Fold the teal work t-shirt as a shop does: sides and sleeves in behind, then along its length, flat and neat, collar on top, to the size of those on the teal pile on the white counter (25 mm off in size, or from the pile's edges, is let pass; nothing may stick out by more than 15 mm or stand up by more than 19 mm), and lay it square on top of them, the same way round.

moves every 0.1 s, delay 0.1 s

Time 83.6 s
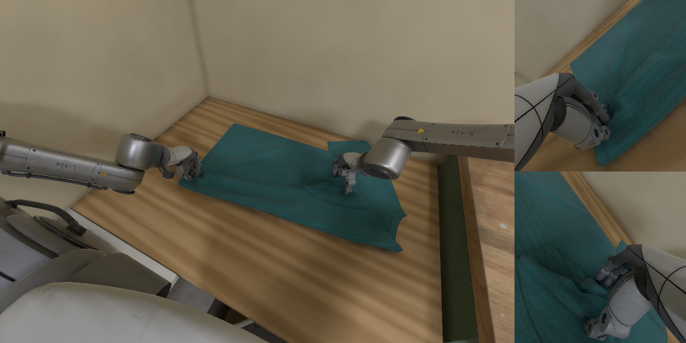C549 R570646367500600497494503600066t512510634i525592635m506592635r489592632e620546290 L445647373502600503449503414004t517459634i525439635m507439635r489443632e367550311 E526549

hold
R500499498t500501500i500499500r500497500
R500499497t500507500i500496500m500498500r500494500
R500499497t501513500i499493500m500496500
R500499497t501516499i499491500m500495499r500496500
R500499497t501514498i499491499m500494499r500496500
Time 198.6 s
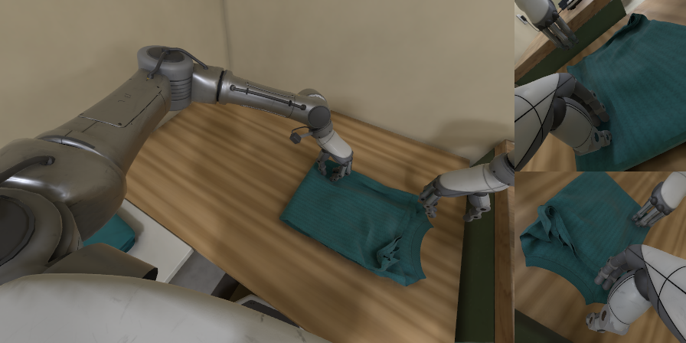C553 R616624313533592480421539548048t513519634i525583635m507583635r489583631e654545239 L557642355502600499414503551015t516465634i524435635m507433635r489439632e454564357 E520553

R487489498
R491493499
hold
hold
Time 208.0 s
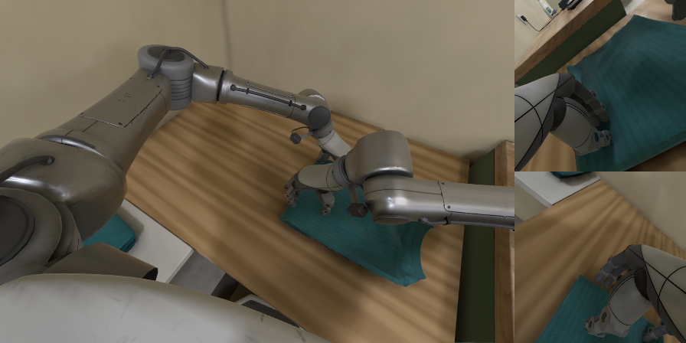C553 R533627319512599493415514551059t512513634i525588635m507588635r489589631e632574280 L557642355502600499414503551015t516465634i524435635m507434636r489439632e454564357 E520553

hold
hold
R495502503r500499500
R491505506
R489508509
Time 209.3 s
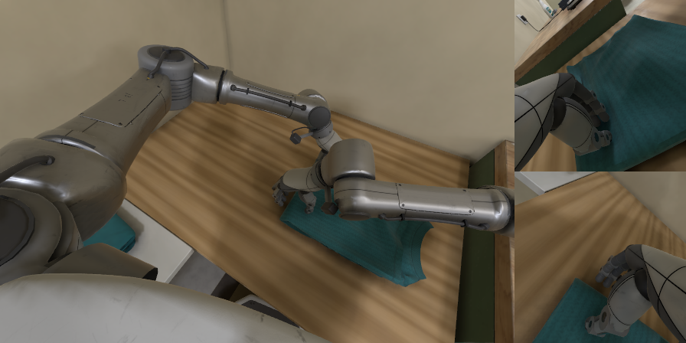C553 R526640325512599493415514551058t513514634i525588635m507588635r489588631e623584285 L557642355502600499414503551015t516465634i524435635m507434636r489439632e454564357 E520553

R499512499
R499507499
hold
hold
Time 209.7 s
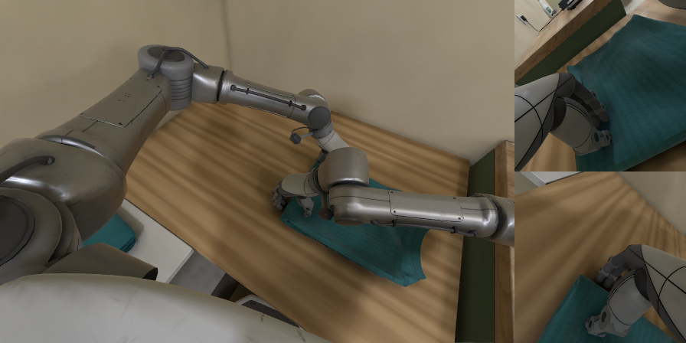C553 R526644326512599493415514551058t513514634i525588635m507588635r489588631e623586284 L557642355502600499414503551015t516465634i524435635m507434636r489439632e454564357 E520553

hold
hold
hold
R501500499
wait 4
R500500499500500499500t500501500r500497500
R501501499t500505499i500497500m500499500r500494500
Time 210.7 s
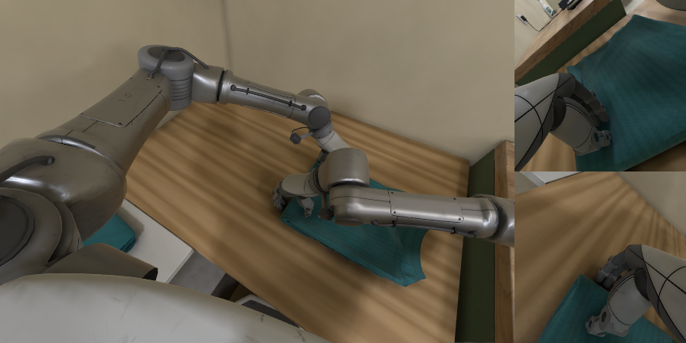C553 R526644326512599493415514551058t513514634i525588635m507588635r489588631e623586284 L557642355502600498414503551015t516465634i524435635m507434636r489439632e454564357 E520553

R501501498499500499500t501511499i499494500m500497500r500495500
R502501498499500498500t501511499i499493500m500496500r500497500
R502501498499500498500t501515498i499490499m500494499r500497500
R502501498t500510499m500495500r500496500
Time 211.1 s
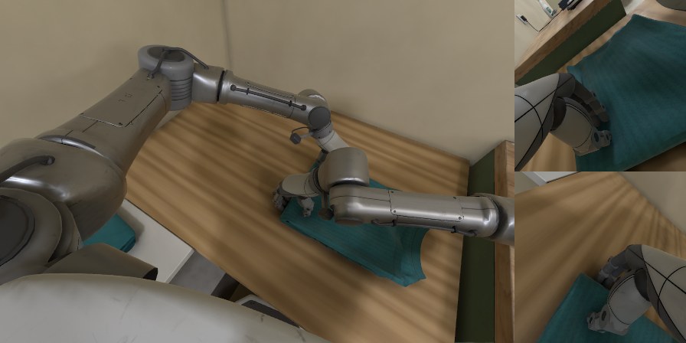C553 R527644325514599492415516551045t514523633i524583635m507585635r489583631e623586285 L557642355502600499414503551015t516465634i524435635m507434636r489439632e454564357 E520553

R502501498499500498500t500513498i500491499m500493499r500495500
R501500498t500511498i500493500m500494500r500495500
R501500498499500499500t500510498i500493500m500494500r500495500
R501500498499500498500t500508498i500494499m500495500r500495500
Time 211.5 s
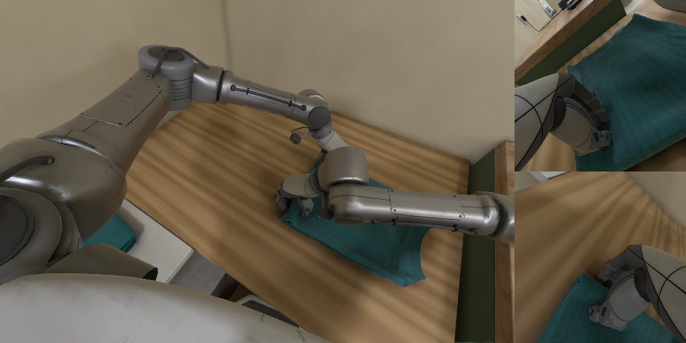C553 R528644325516598491416518551025t516534632i524573634m507577634r489577631e623585285 L557642355502600498414503551015t516465634i524435635m507434636r489439632e454564357 E520553

Rt499505499i500496499m500496500r500494500
R501500499499500498500t499503500m500497500
R502500498499500498500t499502500i500498500r500496500
R501500498499500498500t499500500r500497500
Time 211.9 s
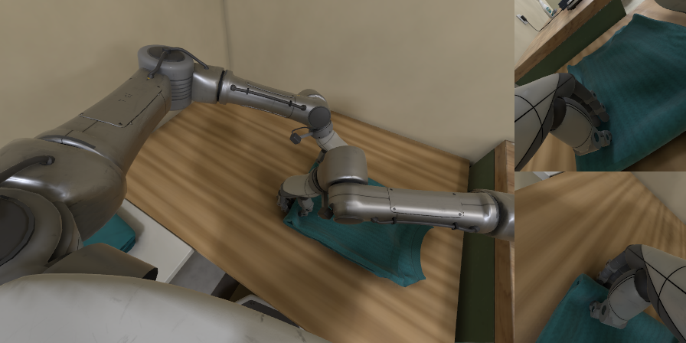C553 R528644324518598490416521551020t516536632i524571634m507573635r489572631e623584286 L557642355502600498414503551015t516465634i524435635m507434636r489439632e454564357 E520553

Rt499499500i500499500r500497500
Rt499498501i500500501
Rt499498501
Rt499498501i500501501
Rr500498500
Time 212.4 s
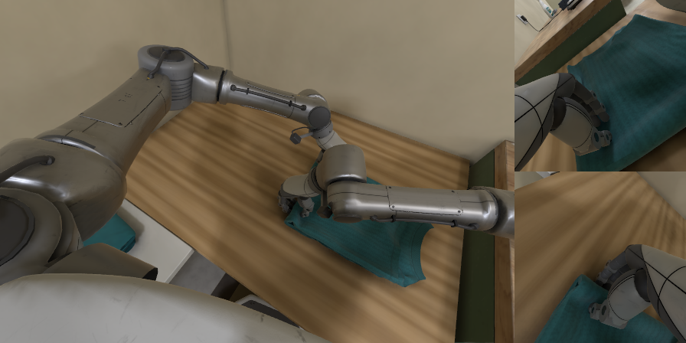C553 R529644324520597489417523550023t516532634i524570635m507572635r489569632e622583287 L557642355502600499414503551015t516465634i524435635m507434636r489439632e454564357 E520553

R501500499r500499500
R502500498499500499500t500498500r500501500
R503500497499500498500m500499501r500503500
R503500498499500497500t500499500m500501500
R502501498498500496500t500506499i500497499m500499500r500498499
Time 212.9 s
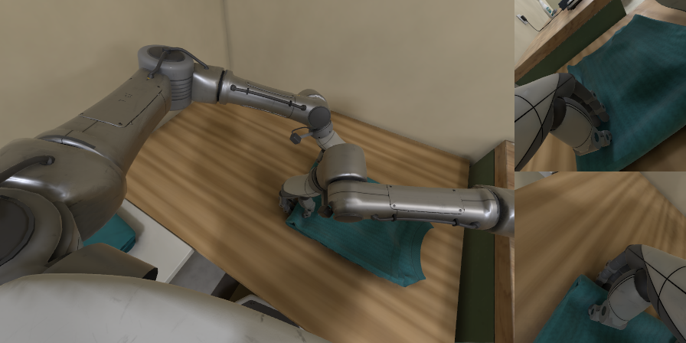C553 R529644323521597488417525550024t515531634i524571635m507572635r489570632e622583287 L557642355502600498414503551015t516465634i524435635m507434636r489439632e454564357 E520553

R501501498498500496500t501512497i500494498m500498499
R501501498498500496500t501516496i500492498m500496499
R501500498498500496500t501513496r500498500
R501499498498500497500t500509497i499495499
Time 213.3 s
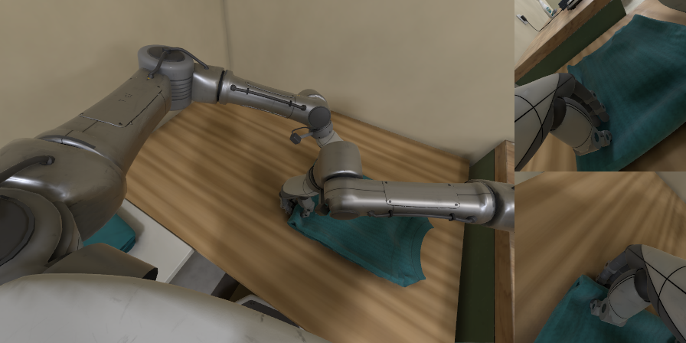C553 R530644323527595484419531549009t517542631i524566634m507569634r489569631e620580290 L557642355502600498414503551015t516465634i524435635m507434636r489439632e454564357 E520553

Rt500507498i499495499m500498500r500497500
R500500499t500506498
Rt500507498i500495499m500498500
Rt500508498i500494499m500497500r500498500
Rt500508498r500497500
Rt500509497i499493498m500497499
Rt500510497m500497499r500496500
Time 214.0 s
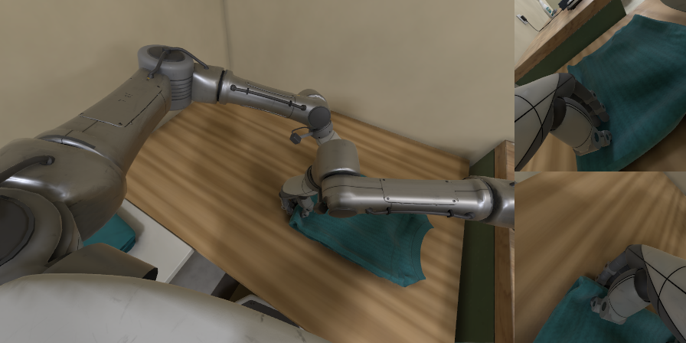C553 R531644323528594483419533549007t517543632i524564634m507567634r489565632e620580290 L557642355502600498414503551015t516465634i524435635m507434636r489439632e454564357 E520553

R500499499t500510497i499493498
Rt500510497
Rt500510496i499492498m500497499
Rt500511496
Rt500511496r500498499
Rt500511496
Rt500511496m499497499
Rt501511496r500498500
Rt501511496
Rt501511496 L499496499
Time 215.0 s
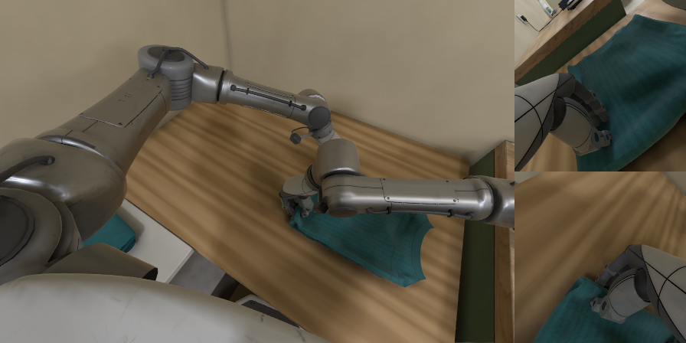C553 R531644323528594483419533549006t517542632i524564635m506565634r489563632e620580291 L557642355502600498414503551015t516465634i524435635m507434636r489439632e454564357 E520553

Rt501511496 L499492499
Rt501511496 L499489499t500502500i500498500m500498500r500497500
Rt501511496 L499488499t500501500m500499500r500495500
Rt501511496 L498489499500500499500t499504500i500494500m500495500r500490500
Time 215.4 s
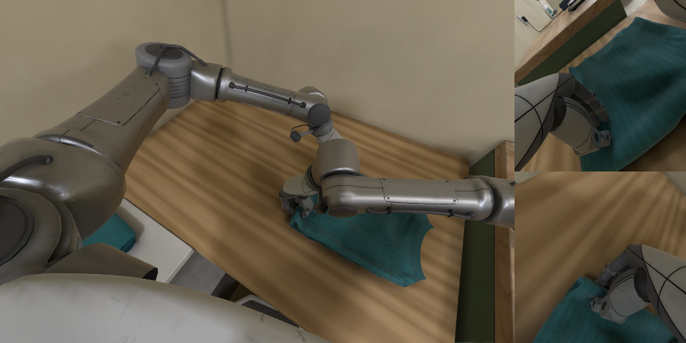C553 R531644323528594483419533549006t517542632i524564635m506565634r489563632e620580291 L556639355502600499414503551017t516467634i524434635m507433635r489438632e453561357 E520553

Rt501511496 L497490500t499507500i500491500m500492500r500490500
Rt501511496 L492490502499500498500t498510500i500489500m500489500r500487500
Rt501511496 L488490503498500497500t498511500i500489500m500489500r500488500
Rt501511496 L486494503498500497500t498511500i500489500m500489500r500487500
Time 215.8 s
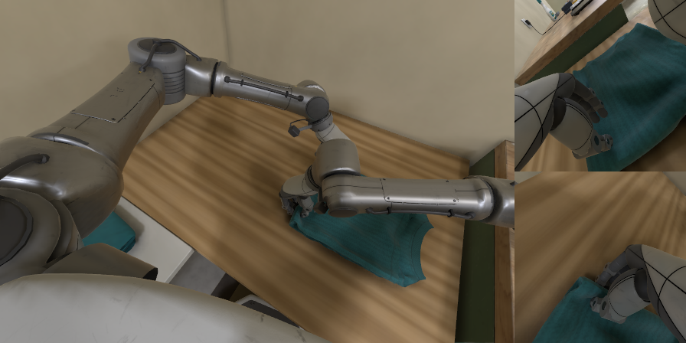C553 R531644323528594483419533549006t517542632i524564635m506565634r489563632e620580291 L554635356505600498414505551035t514475634i524423635m507424636r489424632e448560357 E520553

Rt501511496 L485497503498500497500t498511500i500489500m500489500r500488500
Rt501511496 L486501503497500496500
Rt501511496 L487504503497501496500e487509498
Rt501511496 L489508502498501496500
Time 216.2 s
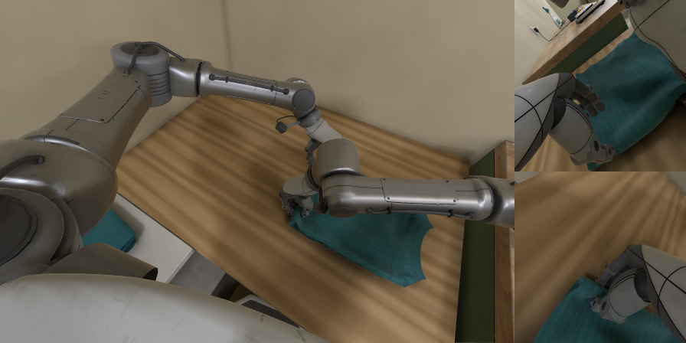C553 R531644323528594483419533549006t517542632i524564635m506565634r489563632e620580291 L549634357509599495415511551058t513486634i525412635m507412636r489411632e442562357 E520553

Rt501511496 L492507502498500496500
Rt501511496 L496508501
Rt501511496 L499510500
Rt501511496 L500511498
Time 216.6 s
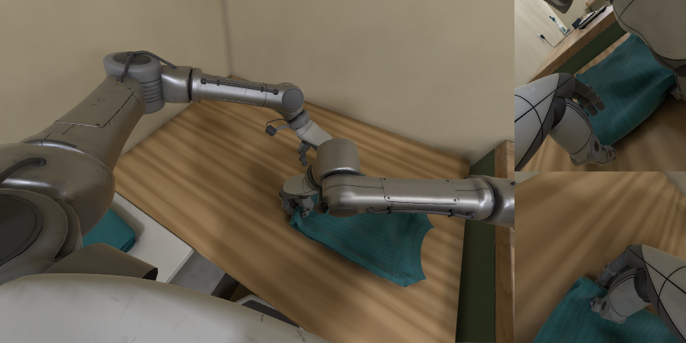C553 R531644323528594483419533549006t517542632i524564635m506565634r489563632e620580291 L546638359515599492416517551060t512487634i525411635m507411636r489410632e439567356 E520553

Rt501511496 L500510498500500500500
Rt501511496 L500509499
Rt501511496 L500509499
Rt501511496 L500506499
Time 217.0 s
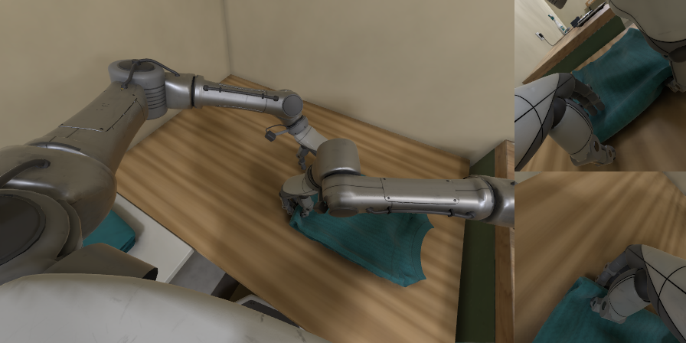C553 R531644323528594483419533549006t517542632i524564635m506565634r489563632e620580291 L546642358515599491416517551060t512487634i525411635m507411636r489410632e439570355 E520553

Rt501511496
Rt501511496
Rt501511496
Rt501511496
Rt501511496
Rt501511496
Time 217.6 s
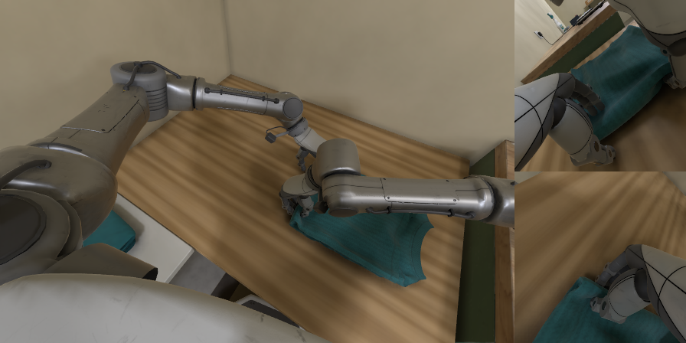C553 R531644323528594483419533549006t517542632i524564635m506565634r489563632e620580291 L546643359514599492416516551060t512487634i525411635m507411636r489410632e439570356 E520553

Rt501511496 L501501499499500499500t500499500i500501500m500501500r500502500
Rt501511496 L502501498498500497500
Rt501511496 L502502498497500495500t501497500i500503500m500503500r500503500
Rt501511496 L502502497t500494500i500502500m500501500r500505500
Rt501511496 L503503497498500497500t501489500i500504500m500502500
